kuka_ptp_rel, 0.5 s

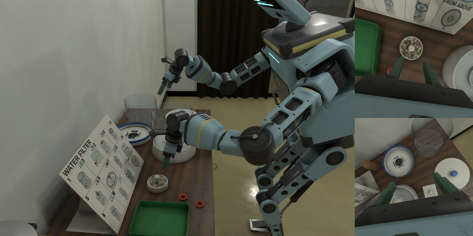R joints 70 0 -19 83 -3 -106 -145, 651 -175 280, 47 -17 -87, -34 -94 0, 100. L joints 73 37 -60 83 -130 78 39, 598 260 119, 29 -1 -96, -1 -100 0, 50. Torso joints 451. Base. Camera 454 1093 761, 9 -88 -46, -100 -9 -3

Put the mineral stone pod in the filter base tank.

R: PTP_REL {A1 0.00, A2 -0.03, A3 -0.06, A4 0.17, A5 -0.06, A6 -0.15, A7 0.03}
L: PTP_REL {A1 -0.12, A2 0.20, A3 0.04, A4 0.37, A5 0.00, A6 0.02, A7 0.15}
SET_base({forward 28.8, left -46.7, turn_left 4.65})
